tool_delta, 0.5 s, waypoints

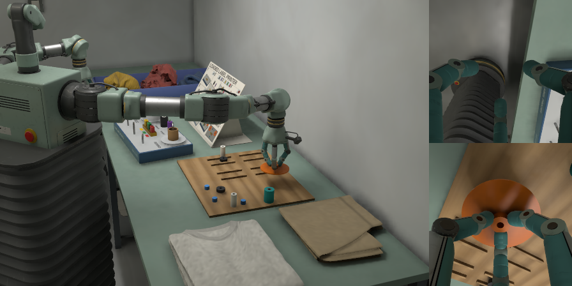R 217 781 1627, 2 100 1, -94 3 -35, 19, tips 0 -18 146, 15 9 146, -14 8 146. L -587 709 2149, 0 100 0, 64 0 77, 61, tips 0 39 146, 33 -19 146, -34 -19 146. Base. Camera 866, 0 40 92, 100 0 0

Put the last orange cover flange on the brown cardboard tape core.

R362586451500500500485t500514494i486490492m515489491 L500500500500500500501t500500500i500500500m500500500 B500500500
